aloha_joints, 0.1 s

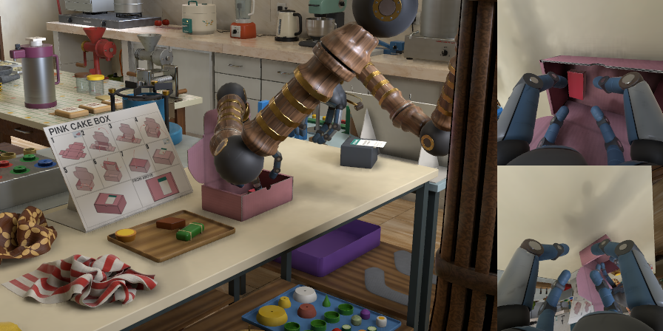R joints 41 20 -29 109 42 -116 -84, 635 -272 166, 15 45 -88, -9 90 44, 65, tips 0 -42 179, 42 0 179, 0 43 179, -42 0 179. L joints 35 40 -78 96 54 -83 5, 646 -27 79, 3 -40 -92, -71 64 -30, 75, tips 0 47 179, 47 0 179, 1 -47 178, -47 0 179. Torso joints 444. Base. Camera -674 1506 734, 63 -72 -29, -75 -66 0
[0.618, 0.697, -1.359, 1.670, 0.938, -1.444, 0.089, 0.38, 0.000, 0.047, 0.179, 0.047, 0.000, 0.179, 0.001, -0.047, 0.178, -0.047, 0.000, 0.179, 0.714, 0.342, -0.505, 1.895, 0.734, -2.018, -1.470, 0.33, 0.000, -0.042, 0.179, 0.042, 0.000, 0.179, 0.000, 0.043, 0.179, -0.042, 0.000, 0.179, 0.444, 0.000, 0.000, 0.000]

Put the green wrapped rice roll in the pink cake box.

[0.616, 0.797, -1.390, 1.766, 0.895, -1.634, 0.203, 0.40, 0.000, 0.049, 0.179, 0.050, 0.000, 0.179, 0.001, -0.049, 0.178, -0.050, 0.000, 0.179, 0.713, 0.343, -0.505, 1.897, 0.735, -2.020, -1.468, 0.34, 0.000, -0.043, 0.179, 0.042, 0.000, 0.179, 0.000, 0.043, 0.178, -0.042, 0.000, 0.179, 0.442, 0.000, 0.000, 0.001]
